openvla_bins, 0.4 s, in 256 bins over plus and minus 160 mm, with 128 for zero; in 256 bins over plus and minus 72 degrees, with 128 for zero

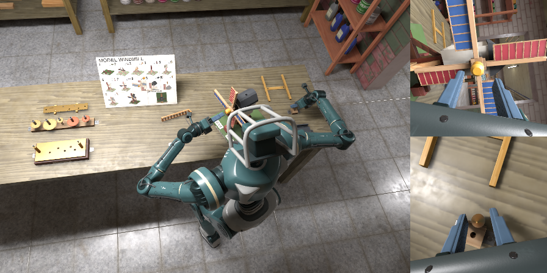R 553 -198 1770, -33 12 94, 78 -53 34, 36. L 74 -103 1446, 82 -48 31, 25 -18 -95, 46. Base. Camera 1472, 7 -46 -88

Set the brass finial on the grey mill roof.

128 128 128 128 128 128 0 128 128 128 128 128 128 107 128 128 128
